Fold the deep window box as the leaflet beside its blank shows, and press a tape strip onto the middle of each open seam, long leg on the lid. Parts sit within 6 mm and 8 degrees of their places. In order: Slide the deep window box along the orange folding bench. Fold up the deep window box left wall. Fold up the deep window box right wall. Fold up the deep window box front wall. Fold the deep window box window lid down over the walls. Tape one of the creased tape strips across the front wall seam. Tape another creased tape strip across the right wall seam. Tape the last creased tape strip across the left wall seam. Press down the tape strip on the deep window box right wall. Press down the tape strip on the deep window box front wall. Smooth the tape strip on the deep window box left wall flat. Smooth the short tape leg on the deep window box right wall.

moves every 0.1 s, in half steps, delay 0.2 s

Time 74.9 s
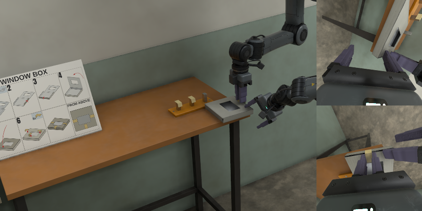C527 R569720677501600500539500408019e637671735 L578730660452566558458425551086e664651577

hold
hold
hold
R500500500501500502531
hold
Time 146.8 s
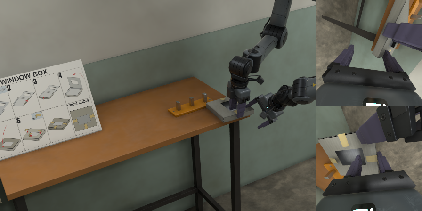C527 R561723660493598516538518409046e614669727 L579730661452566558458425551086e665651577

hold
hold
hold
hold
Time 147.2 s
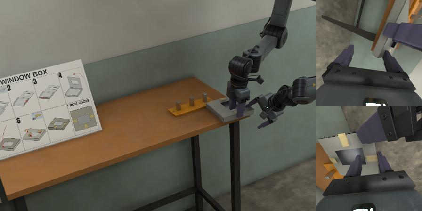C527 R561723660493598516538518409047e614669727 L579730661452566558458425551087e665651577

hold
hold
hold
hold
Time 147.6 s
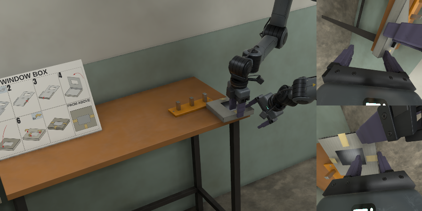C527 R561723660493598516538518409047e614669727 L579730661452566558458425551087e665651577

hold
R499500503
hold
hold
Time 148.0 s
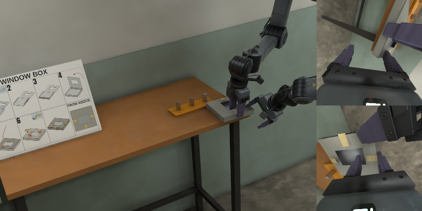C527 R561723660493598516538518409047e614669727 L579730661452566558458425551087e665651577

hold
R501502502
hold
hold
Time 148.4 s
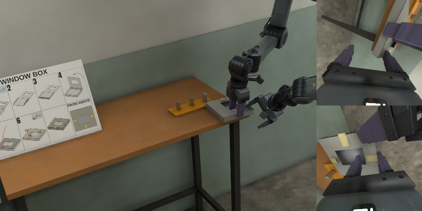C527 R561723660493598516538517409047e614669727 L579730661452566558458425551087e665651577

R501500502 L503506501
R502500499
hold
R501500497
R503500497
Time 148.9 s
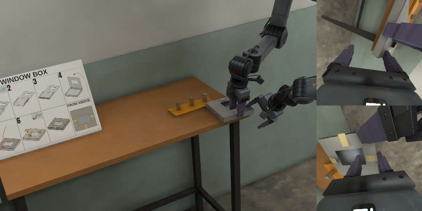C527 R561724660493598516538518409046e614669727 L579730661452566558458425551086e665651577

R504500494
hold
R501500497
hold
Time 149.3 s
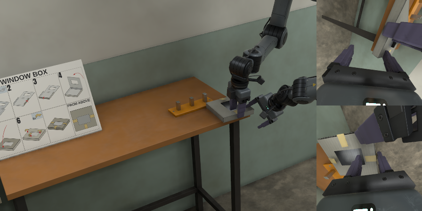C527 R561724659493598516538518409046e614669726 L579730661452566558458425551086e665651577

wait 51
R499502503
R498502505 L502508499
R499502507
L504510498
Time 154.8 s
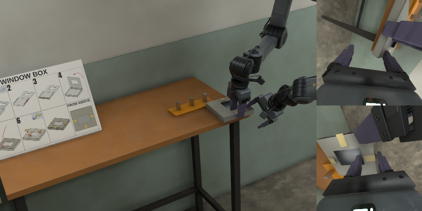C527 R561724658493598516538518409046e613669726 L579730661452566558458425551086e665651577

R500500504
hold
hold
R501502502
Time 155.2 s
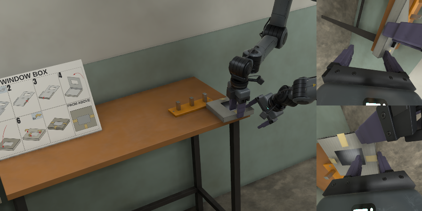C527 R561724660493598516538518409046e614669727 L579730661452566558458425551087e665651577

hold
R499500503
R500500504
hold
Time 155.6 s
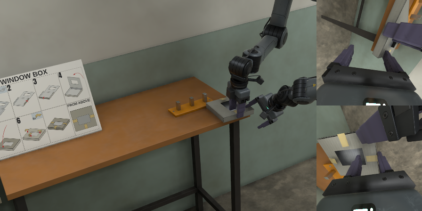C527 R561724660493598516538518409046e614669727 L579730661452566558458425551087e665651577

hold
hold
hold
R500500504
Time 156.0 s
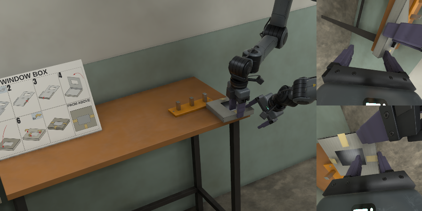C527 R561724660493598516538517409047e614669727 L579730661452566558458425551087e665651577

R498500505
hold
hold
hold
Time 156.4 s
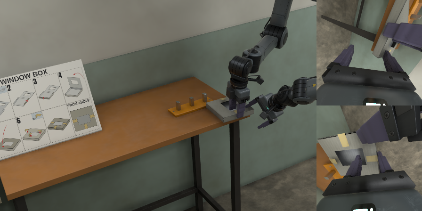C527 R561724660493599516538517409047e614669727 L579730661452566558458425551087e665651577

hold
hold
hold
R499500503
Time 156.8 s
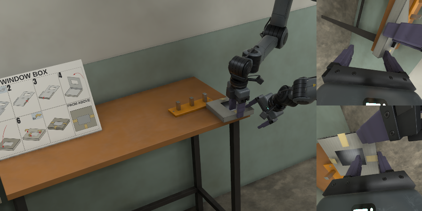C527 R561724660493599516538517409047e614669727 L579730661452566558458425551087e665651577

R501500502
hold
R500500500
hold
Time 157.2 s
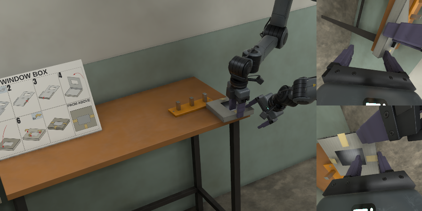C527 R561724660493599516538517409047e614669727 L579730661452566558458425551087e665651577

R502500499
R501500497
R503500497
R504500494
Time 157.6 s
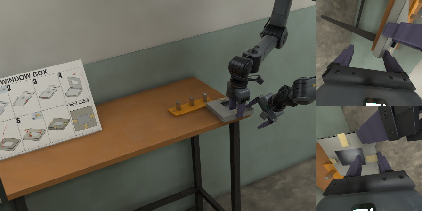C527 R561724660493598516538518409046e614669727 L579730661452566558458425551087e665651577

R504500494
hold
hold
hold
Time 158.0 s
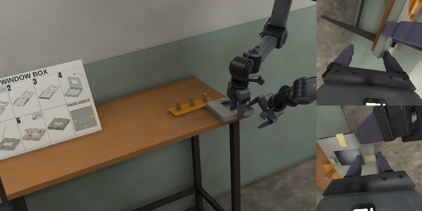C527 R561724659493598516538518409046e614669726 L579730661452566558458425551087e665651577

hold
hold
hold
hold
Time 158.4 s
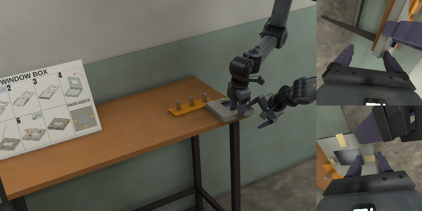C527 R561724658493598516538518409046e613669726 L579730661452566558458425551087e665651577

hold
hold
hold
hold
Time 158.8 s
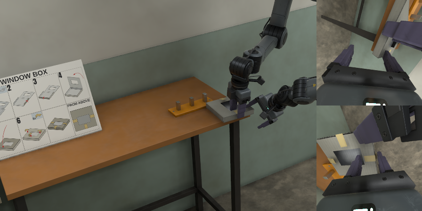C527 R561724658493598516538518409046e613669726 L579730661452566558458425551087e665651577

hold
hold
hold
hold
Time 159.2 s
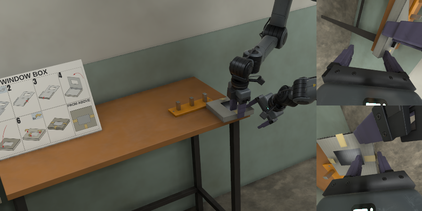C527 R561724658493598516538518409046e613669726 L579730661452566558458425551087e665651577

hold
hold
hold
hold
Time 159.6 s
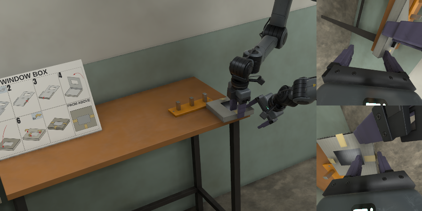C527 R561724658493598516538518409046e613669726 L579730661452566558458425551087e665651577

hold
hold
hold
hold
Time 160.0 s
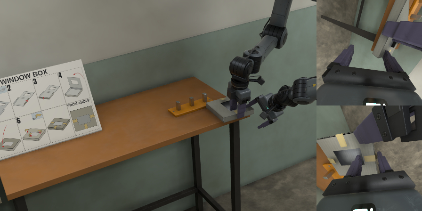C527 R561724658493598516538518409046e613669726 L579730661452566558458425551087e665651577

hold
hold
hold
hold
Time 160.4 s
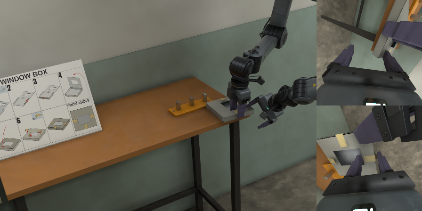C527 R561724658493598516538518409046e613669726 L579730661452566558458425551087e665651577

hold
hold
hold
hold
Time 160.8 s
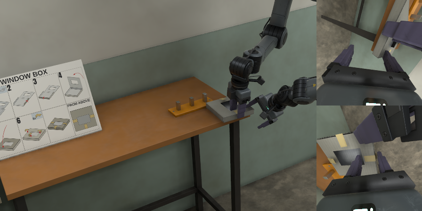C527 R561724658493598516538518409046e613669726 L579730661452566558458425551087e665651577

hold
hold
hold
hold
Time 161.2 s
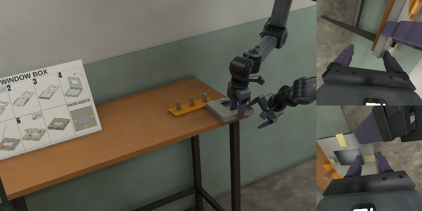C527 R561724658493598516538518409046e613669726 L579730661452566558458425551087e665651577

hold
hold
hold
hold
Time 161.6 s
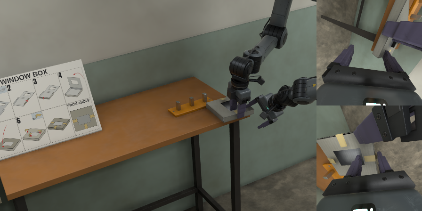C527 R561724658493598516538518409046e613669726 L579730661452566558458425551087e665651577

hold
hold
hold
hold
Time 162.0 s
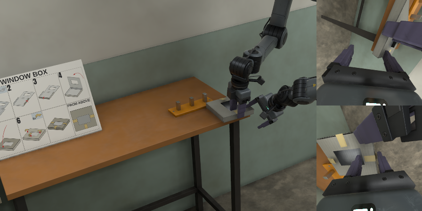C527 R561724658493598516538518409046e613669726 L579730661452566558458425551087e665651577

hold
hold
hold
hold
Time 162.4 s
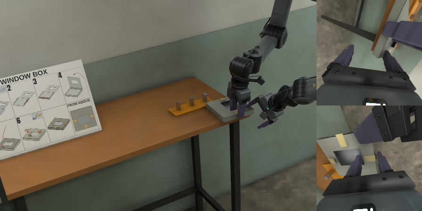C527 R561724658493598516538518409046e613669726 L579730661452566558458425551087e665651577

hold
hold
hold
hold
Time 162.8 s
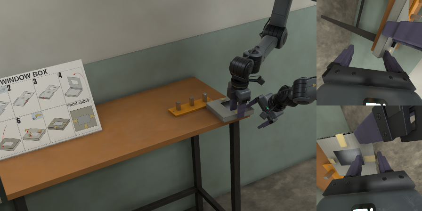C527 R561724658493598516538518409046e613669726 L579730661452566558458425551087e665651577

hold
hold
hold
hold
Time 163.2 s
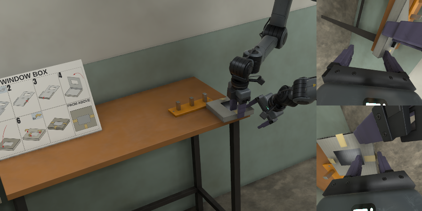C527 R561724658493598516538518409046e613669726 L579730661452566558458425551087e665651577

hold
hold
hold
hold
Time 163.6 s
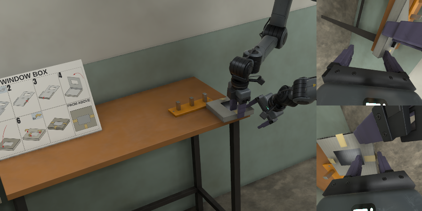C527 R561724658493598516538518409046e613669726 L579730661452566558458425551087e665651577

hold
hold
hold
hold
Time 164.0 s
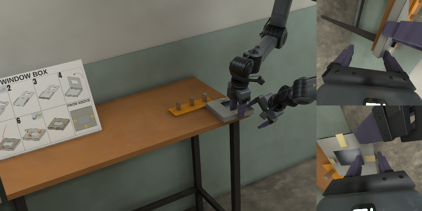C527 R561724658493598516538518409046e613669726 L579730661452566558458425551087e665651577

hold
hold
hold
hold
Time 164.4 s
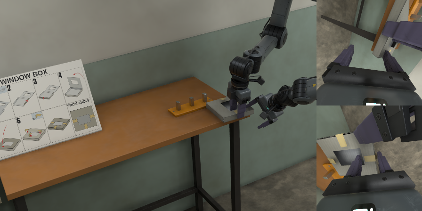C527 R561724658493598516538518409046e613669726 L579730661452566558458425551087e665651577

hold
hold
hold
hold
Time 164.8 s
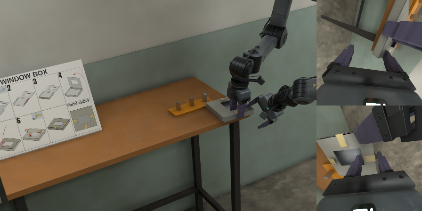C527 R561724658493598516538518409046e613669726 L579730661452566558458425551087e665651577

hold
hold
hold
hold
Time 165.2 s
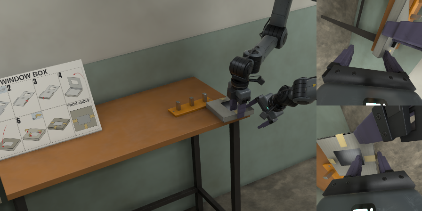C527 R561724658493598516538518409046e613669726 L579730661452566558458425551087e665651577

hold
hold
hold
hold
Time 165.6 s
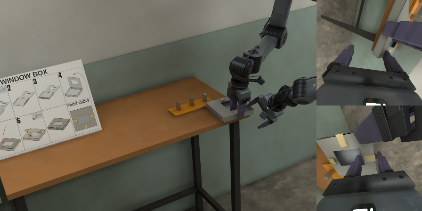C527 R561724658493598516538518409046e613669726 L579730661452566558458425551087e665651577

hold
hold
hold
hold
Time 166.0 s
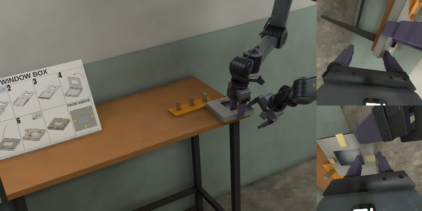C527 R561724658493598516538518409046e613669726 L579730661452566558458425551087e665651577

hold
hold
hold
hold
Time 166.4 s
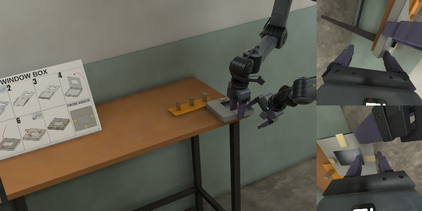C527 R561724658493598516538518409046e613669726 L579730661452566558458425551087e665651577

hold
hold
hold
hold
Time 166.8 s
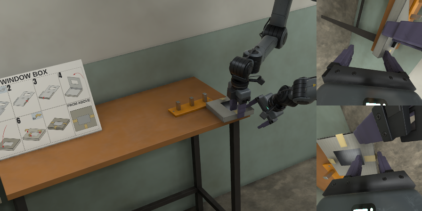C527 R561724658493598516538518409046e613669726 L579730661452566558458425551087e665651577

hold
hold
hold
hold
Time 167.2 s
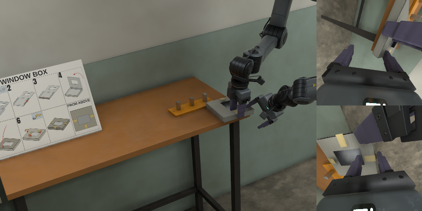C527 R561724658493598516538518409046e613669726 L579730661452566558458425551087e665651577

hold
hold
hold
hold
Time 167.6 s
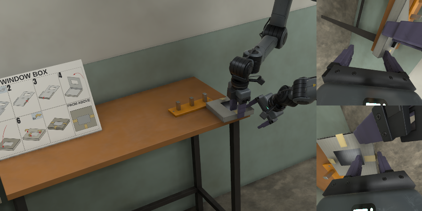C527 R561724658493598516538518409046e613669726 L579730661452566558458425551087e665651577

hold
hold
hold
hold
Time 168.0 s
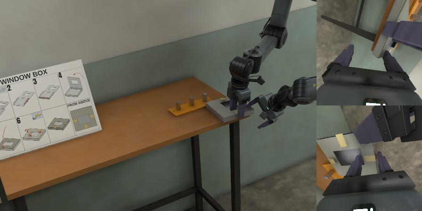C527 R561724658493598516538518409046e613669726 L579730661452566558458425551087e665651577

hold
hold
hold
hold
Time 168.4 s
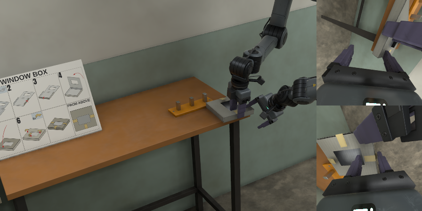C527 R561724658493598516538518409046e613669726 L579730661452566558458425551087e665651577

hold
hold
hold
hold
